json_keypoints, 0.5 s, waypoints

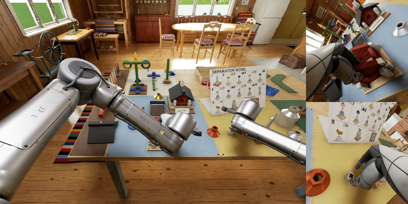R 663 -452 66, 0 0 -100, 77 -64 0, 19, tips 15 26 134, 17 75 136, 7 47 80, -11 44 72. L 586 -53 112, 8 27 -96, -99 -6 -10, 13, tips 16 -36 134, 26 -63 136, 7 -65 135, -11 -47 60. Base. Head 0 38. Camera 143 -3 648, 79 0 -62, 0 -100 0
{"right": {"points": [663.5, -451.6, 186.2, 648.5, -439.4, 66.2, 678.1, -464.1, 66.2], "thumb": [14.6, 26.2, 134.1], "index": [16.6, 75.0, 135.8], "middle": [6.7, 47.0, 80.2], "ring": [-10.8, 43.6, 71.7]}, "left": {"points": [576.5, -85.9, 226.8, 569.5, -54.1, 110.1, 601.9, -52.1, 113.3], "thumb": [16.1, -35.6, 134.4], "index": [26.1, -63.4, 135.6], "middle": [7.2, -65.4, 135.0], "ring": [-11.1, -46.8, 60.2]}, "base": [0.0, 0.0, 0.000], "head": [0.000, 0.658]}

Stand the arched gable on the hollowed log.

{"right": {"points": [663.4, -451.6, 185.9, 648.3, -439.4, 65.9, 677.9, -464.0, 65.9], "thumb": [13.9, 25.6, 133.8], "index": [16.5, 75.2, 135.9], "middle": [6.6, 47.4, 80.5], "ring": [-10.6, 43.6, 71.3]}, "left": {"points": [576.8, -85.9, 218.0, 575.9, -53.7, 102.0, 596.0, -52.5, 103.9], "thumb": [19.1, -58.5, 126.4], "index": [23.5, -51.3, 131.2], "middle": [5.9, -56.5, 131.1], "ring": [-11.0, -46.6, 60.2]}, "base": [0.0, 0.1, 0.000], "head": [-0.001, 0.659]}
